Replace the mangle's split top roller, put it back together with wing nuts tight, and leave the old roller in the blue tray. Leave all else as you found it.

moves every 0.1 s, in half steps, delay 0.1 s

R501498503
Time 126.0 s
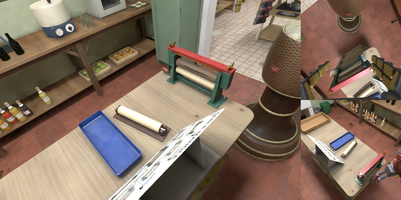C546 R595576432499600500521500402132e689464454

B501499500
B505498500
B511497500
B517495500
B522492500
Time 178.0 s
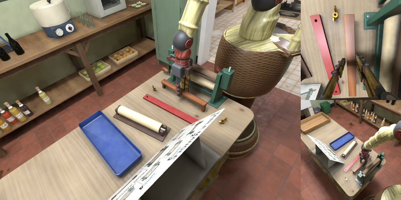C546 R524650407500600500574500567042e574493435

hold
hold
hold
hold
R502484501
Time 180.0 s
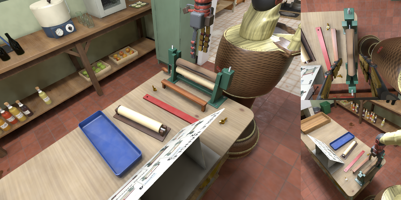C546 R545605424500600500574500567061e615466460

hold
hold
R501522503
R501546503
R501564503
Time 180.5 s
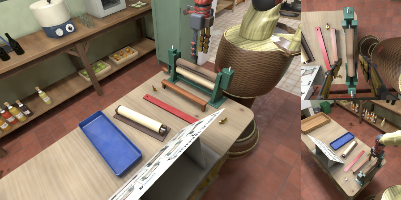C546 R545608424500600500574500567061e614467459

R501566503
R503566503
R503560503
R503550503
R503538503
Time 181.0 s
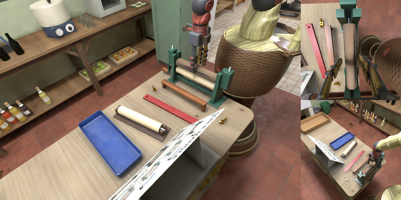C546 R545625424500600500574499567061e602472453

R503520503
hold
R501498503
hold
hold
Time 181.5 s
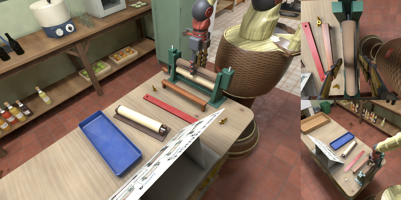C546 R545630424500600500574500567061e599475451

hold
R499496502
R500496500
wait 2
R501498503
hold
R501498503500500500460
R501496503500500500460
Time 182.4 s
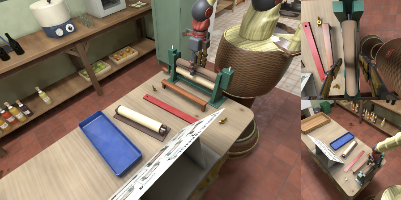C546 R545630423500600500574500567061e598475451

R501496503500500500460
hold
hold
hold
R501498503499500502460
R501498503499500502460
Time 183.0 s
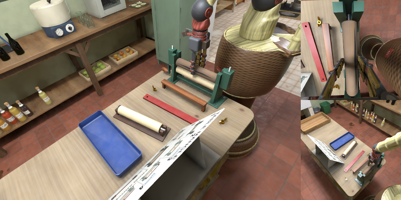C546 R545630423500600500574500567044e598475451

R501498503500500500490
R501498503500500500490
R501498503500500500490
hold
R501484503
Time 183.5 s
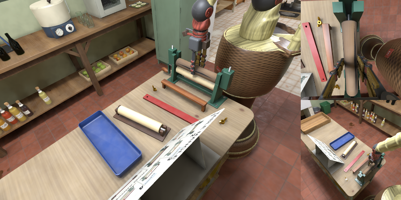C546 R545630424500600500574500567043e598475451

R501460503
R500436500
R501422503
R501426503
R499436502
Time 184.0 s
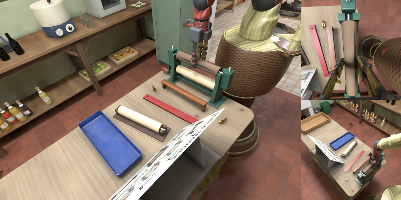C546 R545617424499600500574500567043e606471455

R500458500
R500478500
R501492503
hold
hold
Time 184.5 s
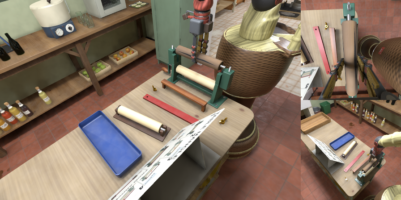C546 R545611423500600500574500567043e611468458

hold
R498472499
R491448495497500501500
R465436477497500503500
R442444461497500503500
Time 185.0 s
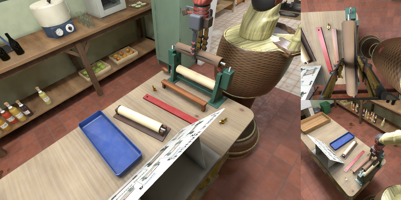C546 R543604422499600499574501567043e614467459

R414464443494500504500
R403488432493500508500
R399506431492500510500
R401514432490500509500
R405520433490500509500
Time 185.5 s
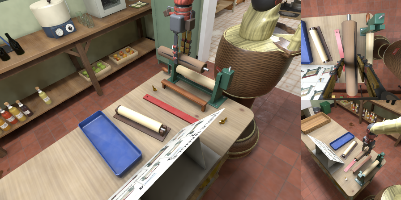C546 R519601406494600495574507567043e601470451

R404526435492500510500
R404530435492500512500
R404532435490500509500
R404534435490500509500
R404536435490500509500
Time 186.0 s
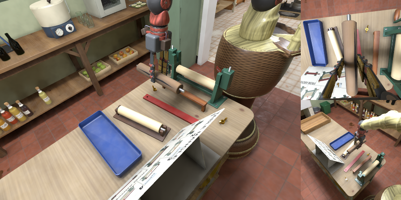C546 R493609388488599489573516566043e580481440

R406538436492500512500
R406540436492500512500
R408540436492500510500
R408540436492500510500
R408542436490500509500
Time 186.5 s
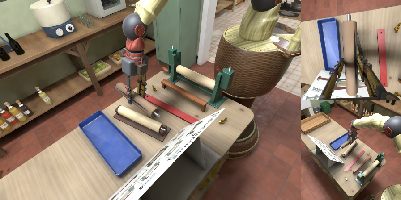C546 R468622371482597483572525565043e561499428

R406544436490500511500
R407544438490500511500
R410544437492500510500
R415540441492500510500
R425538449492500510500
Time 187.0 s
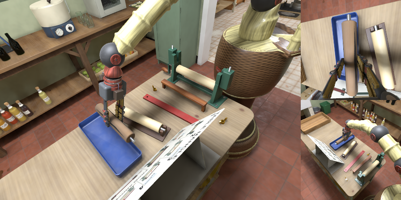C546 R443635353476594478570533564043e545525419

R444526461493500508500
R462514474494500506500
R483500488
hold
R503488503
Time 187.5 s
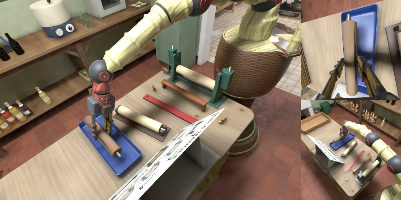C546 R431642345472593474568538562043e538546414

R503490503499500502500
hold
hold
hold
hold
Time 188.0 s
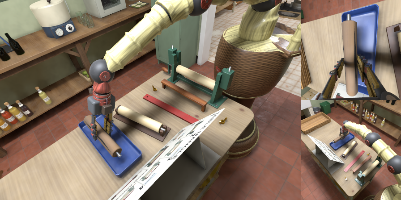C546 R431642345472592474568539562043e538546414

R504488506
hold
R505490504
hold
hold
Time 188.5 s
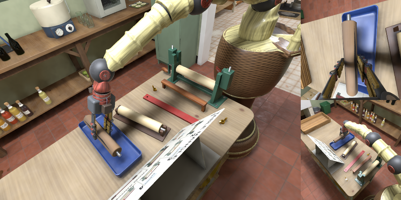C546 R431641345472592474568539562043e538545414

hold
R505512504
R504532506500500500500
R504548506
R501544503
R503538503
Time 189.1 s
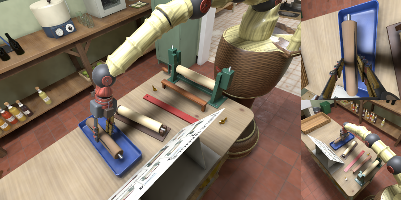C546 R431648346472592474568538562043e538550414

R505526504
R505508504
hold
hold
hold
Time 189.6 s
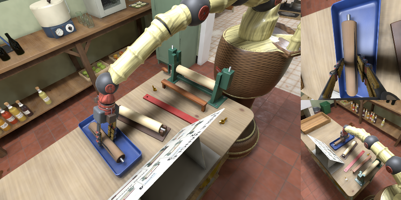C546 R431656346472592474568538562043e537555413

R503496503500500500518
hold
hold
hold
hold
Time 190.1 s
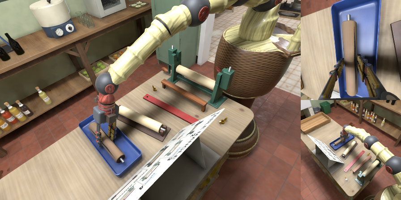C546 R431656345472592474568538562046e537555413

hold
hold
hold
R505496504
R505476504
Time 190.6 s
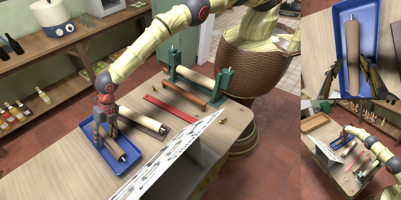C546 R431655345472592474568538562061e537555413

R505452504
R508430507500500500500
R518426517505496498500
R541438540511490491500
R566452561520486486500
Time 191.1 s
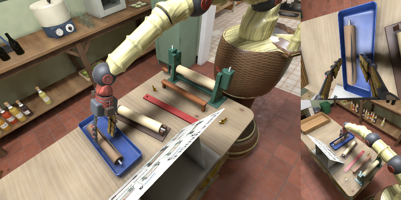C546 R433644347472593475568537563061e539545414

R585468578526482481500
R592478583527480478500
R590488582525480477500
R580494574522482478500
R562498560519486481500
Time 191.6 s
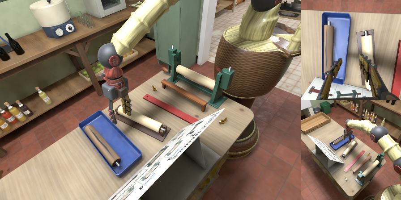C546 R453637365490599491560514578061e545526419

R543498540513490486500
R522498522
hold
hold
hold
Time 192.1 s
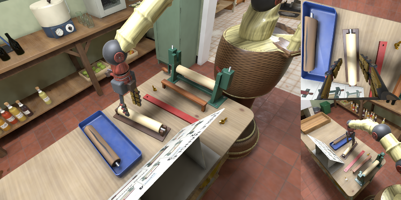C546 R463637374500600500555500584061e546522420

hold
hold
hold
R501498503
hold
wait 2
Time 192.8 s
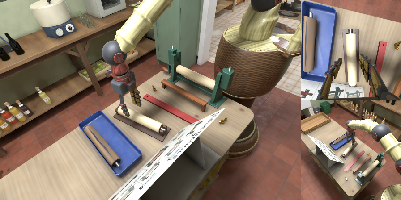C546 R463638374500600500555500583061e546522420

R505516504
R505538504
R504556506
R503556503
R505548504
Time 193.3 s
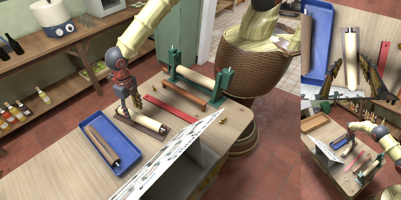C546 R463645374500600500555500583061e545526420

R503534503
R501516503
hold
R501494503
hold
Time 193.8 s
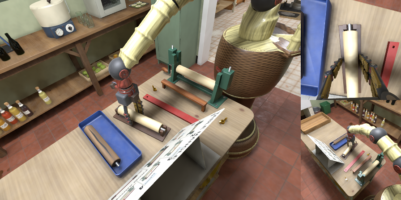C546 R463654374500600500555500583061e543531419

R503496503500500500460
R501496503500500500460
R501496503500500500460
hold
hold
R504496501500500500460
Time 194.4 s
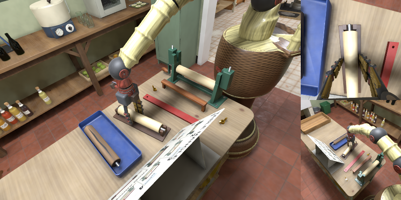C546 R463654374500600500555500583055e543531419

R504496501500500500460
R502496501500500500490
R501496503500500500490
R501496503499500502490
R501492503
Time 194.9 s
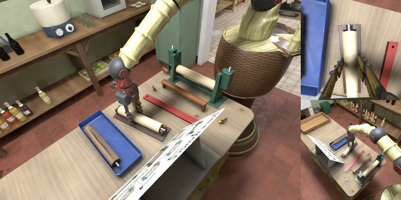C546 R463654374500600500555499583043e543531419

R502474501
R505448504500500500500
R515418512
R528398522498502499500
R547394535500506500500
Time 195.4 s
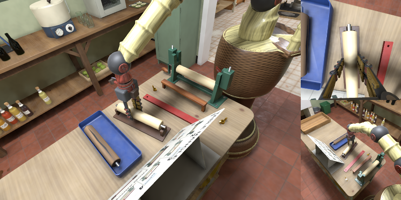C546 R464646375499600500555500584043e546524420

R562400547501508498500
R575412553501506496500
R580418557501506496500
R585426561501508498500
R588430564501508498500
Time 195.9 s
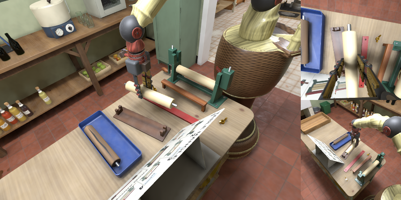C546 R481622386499600500559501580043e561498430

R589434567501508496500
R589438567501508496500
R593446568499508496500
R597450569499510496500
R597454569501510498500
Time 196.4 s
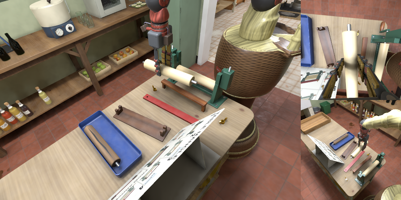C546 R504607403499600500565501576043e583479443

R599462570501508498500
R600474573501508496500
R598486572501510496500
R588506564501510496500
R575528553501508496500
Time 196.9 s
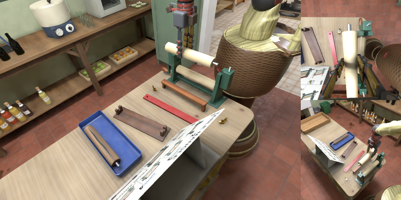C546 R530600421499600500572501570043e607468457

R548538533
R522536516
R508520507
hold
hold
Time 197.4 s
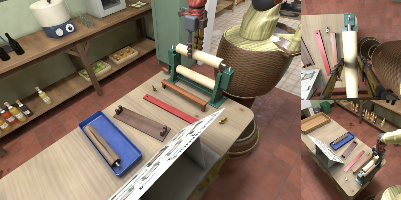C546 R541609428500600501574499567043e610468459

hold
R503496503494500498500
R501498503493500495500
R501504503493500495500
R501508503497500497500
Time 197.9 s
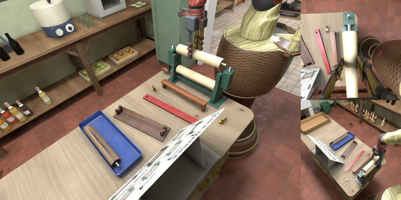C546 R541609428502600498574500567043e610468459

R501508503
R501504504
R501500504
R501498504
R501500504501500503500
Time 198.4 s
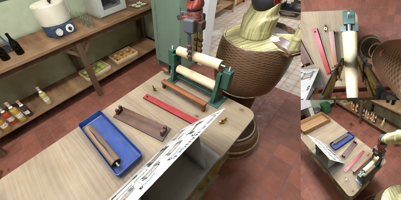C546 R541612429503600497574500567043e608469459

R501502503503500503500
R502502501503500503500
R502502501
R503506503
R503510503
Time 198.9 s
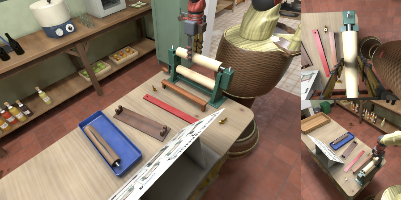C546 R541614428501600499574500567043e607469458

R501516503
R501522503
R501528503
R502534501
R504538501
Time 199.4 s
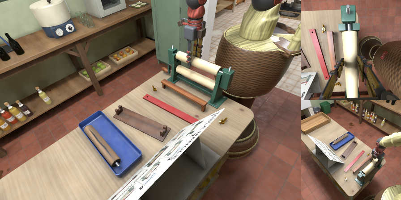C546 R541620429501600499574500567043e603472456

R505536504
R503524503
R503512503
R501502503
R501498503
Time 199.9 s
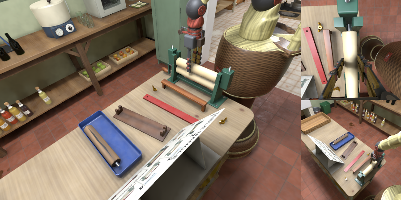C546 R541629429501600499574500567043e597475453

hold
hold
hold
R501496503500500500510
hold
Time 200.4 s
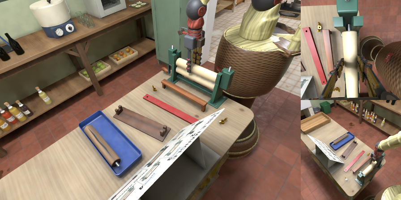C546 R541630429501600499574500567043e596476453

hold
hold
hold
hold
R501486503
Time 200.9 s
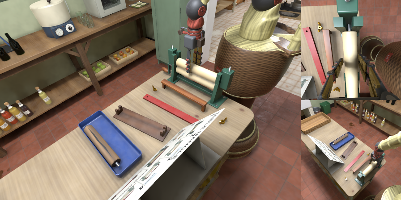C546 R541630429500600499574500567053e596475453

R501466503
R502450501
R502446501
R488448492
R468452476
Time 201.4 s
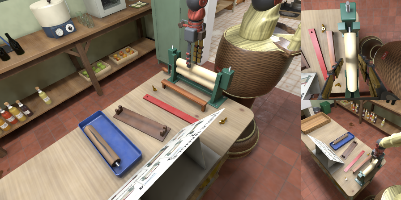C546 R541620428500600499574500567053e602472456

R447464456
R433484443502500501500
R432516440
R441554450
R459580467
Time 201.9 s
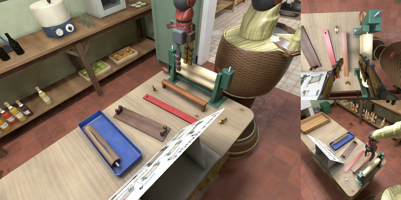C546 R525617415500600501574499567053e594474450

R477588481
R492578493
R500558500
R503534503
hold
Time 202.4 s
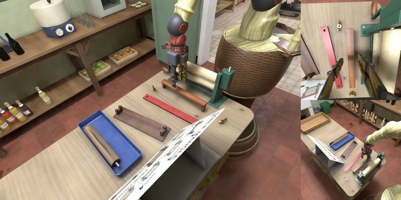C546 R520637411501600501574499567053e579486441

hold
hold
R501498503
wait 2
R501498503
hold
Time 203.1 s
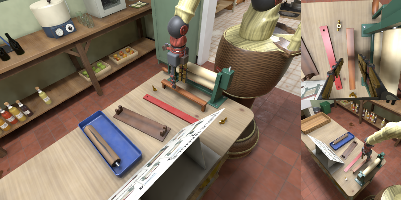C546 R520638411500600500574500567053e578487441

R501498503
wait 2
R502524501
R504550501
R504558501
R501544503
R501524503
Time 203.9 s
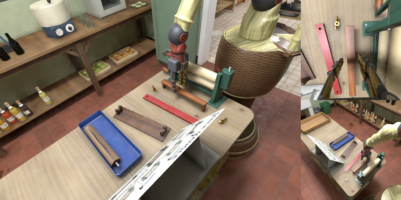C546 R520647411500600500574499567053e573492438

hold
hold
hold
hold
hold
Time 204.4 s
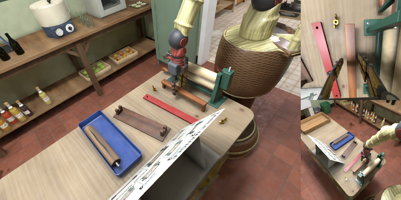C546 R520650411500600500574500567053e572494437

R501498503500500500460
R503496503500500500460
R503496503500500500460
hold
R502498501500500500460
R500496500500500500460
R499496502500500500461
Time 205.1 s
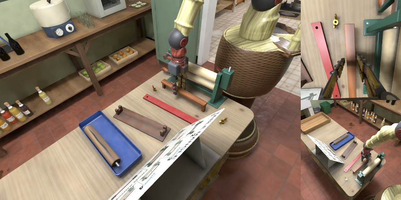C546 R520650411500600500574500567038e572494437

R501496503
hold
hold
hold
hold
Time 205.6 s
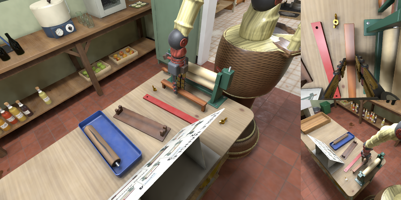C546 R520650411500600501574500567029e572494437

R501482503
R501458503
R502426505
R509398510
R516380514
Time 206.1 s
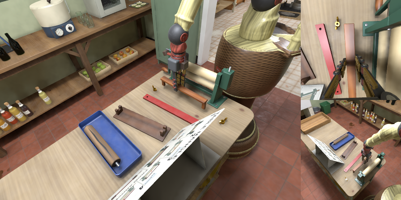C546 R520643411500600500574500567028e576489440

R523372520
R529372527
R536376531
R544382538
R552392545
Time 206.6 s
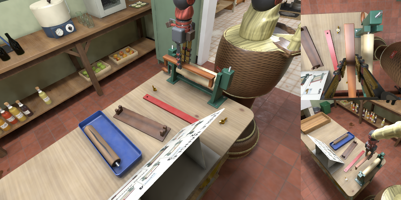C546 R527611417499600500574501567028e598472452

R555416549
R552450545501500498500
R541490535
R523522520
R509530510
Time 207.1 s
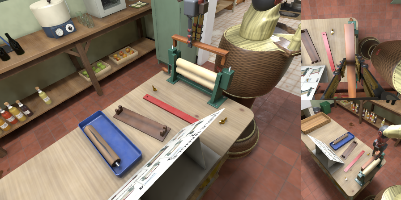C546 R540594427499600500574501567028e618465462

hold
hold
R505494504
hold
hold
